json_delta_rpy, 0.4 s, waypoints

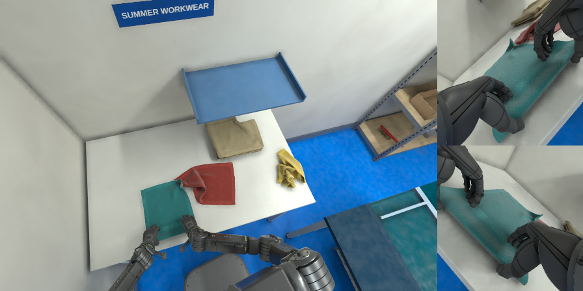R 405 52 16, 3 10 -99, 100 3 4, 45, tips 13 11 104, 18 69 105, 3 69 105, -10 69 102, -23 69 92. L 423 191 17, 0 -10 -100, -94 34 -4, 47, tips 13 -9 105, 18 -68 105, 4 -69 105, -10 -70 103, -23 -71 92. Base. Camera 213 36 1214, 40 -25 -88, -43 -90 6

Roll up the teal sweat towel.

{"right": {"position": {"x": 7.4, "y": 0.2, "z": -1.6}, "rotation": {"roll": 0.0, "pitch": 0.6, "yaw": 0.0}, "grip": 0.40, "thumb": {"thumb_x": 0.1, "thumb_y": 6.4, "thumb_z": 0.0}, "index": {"index_x": 0.0, "index_y": -8.1, "index_z": 0.0}, "middle": {"middle_x": 0.1, "middle_y": -7.1, "middle_z": 0.7}, "ring": {"ring_x": 0.0, "ring_y": -8.1, "ring_z": 0.0}, "little": {"little_x": 0.0, "little_y": -7.6, "little_z": 0.0}}, "left": {"position": {"x": 7.6, "y": -2.3, "z": -1.6}, "rotation": {"roll": 0.1, "pitch": 0.4, "yaw": 0.0}, "grip": 0.42, "thumb": {"thumb_x": 0.1, "thumb_y": -6.0, "thumb_z": 0.0}, "index": {"index_x": 0.0, "index_y": 8.0, "index_z": 0.1}, "middle": {"middle_x": 0.0, "middle_y": 8.1, "middle_z": -0.1}, "ring": {"ring_x": 0.1, "ring_y": 9.1, "ring_z": 0.0}, "little": {"little_x": 0.0, "little_y": 4.0, "little_z": 0.0}}, "base": {"forward": -0.1, "left": 0.0, "turn_left": 0.0}}
